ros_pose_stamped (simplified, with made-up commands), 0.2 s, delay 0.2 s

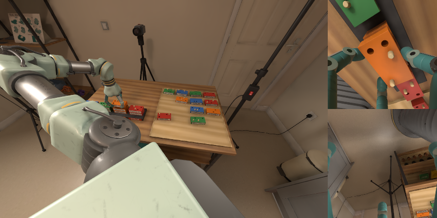R 312 -247 295, 0 0 -100, 0 100 0, 142, tips 0 -82 147, 71 41 147, -71 41 147. L 127 664 101, 0 0 -100, 69 73 0, 59, tips 0 39 147, 31 -18 147, -31 -19 147. Base. Head 55 45. Camera 69 68 576, 40 58 -71, 82 -57 0
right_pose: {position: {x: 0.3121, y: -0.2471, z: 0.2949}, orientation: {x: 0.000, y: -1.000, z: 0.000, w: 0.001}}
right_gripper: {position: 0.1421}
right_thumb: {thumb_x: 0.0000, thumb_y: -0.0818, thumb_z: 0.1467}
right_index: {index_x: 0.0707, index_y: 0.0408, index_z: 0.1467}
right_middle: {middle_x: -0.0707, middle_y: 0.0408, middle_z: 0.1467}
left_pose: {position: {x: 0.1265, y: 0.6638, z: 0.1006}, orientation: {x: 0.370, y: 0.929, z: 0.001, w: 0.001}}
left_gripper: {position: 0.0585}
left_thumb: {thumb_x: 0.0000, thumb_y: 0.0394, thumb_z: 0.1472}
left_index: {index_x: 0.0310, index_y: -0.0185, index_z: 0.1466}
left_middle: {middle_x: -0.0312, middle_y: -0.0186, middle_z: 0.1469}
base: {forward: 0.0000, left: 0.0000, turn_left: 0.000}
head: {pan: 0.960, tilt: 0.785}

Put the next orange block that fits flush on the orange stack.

right_pose: {position: {x: 0.3122, y: -0.2471, z: 0.2949}, orientation: {x: 0.000, y: -1.000, z: 0.000, w: 0.001}}
left_pose: {position: {x: 0.1253, y: 0.6652, z: 0.0896}, orientation: {x: 0.369, y: 0.929, z: 0.002, w: 0.005}}
left_gripper: {position: 0.0436}
left_thumb: {thumb_x: 0.0000, thumb_y: 0.0315, thumb_z: 0.1455}
left_index: {index_x: 0.0292, index_y: -0.0139, index_z: 0.1455}
left_middle: {middle_x: -0.0299, middle_y: -0.0140, middle_z: 0.1463}
